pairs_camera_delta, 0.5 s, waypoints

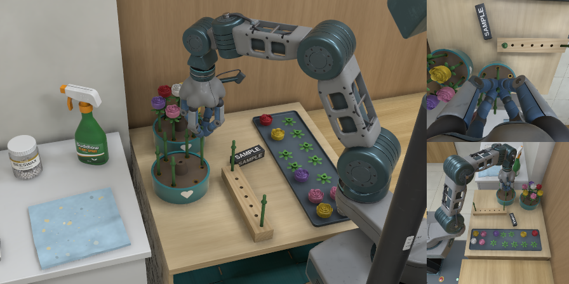R -29 -34 1427, -2 77 63, -44 56 -70, 3, tips 0 -11 158, 11 0 157, 0 11 158, -11 0 158. Base. Camera 1059, 2 -78 -63

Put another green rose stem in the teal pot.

position x=+0 y=+10 z=+8 grip=-3 thumb thumb_x=+0 thumb_y=+6 thumb_z=-3 index index_x=-9 index_y=+0 index_z=-5 middle middle_x=+0 middle_y=-10 middle_z=-6 ring ring_x=+9 ring_y=+0 ring_z=-5 | base forward=+0 left=+0 turn_left=+0.0
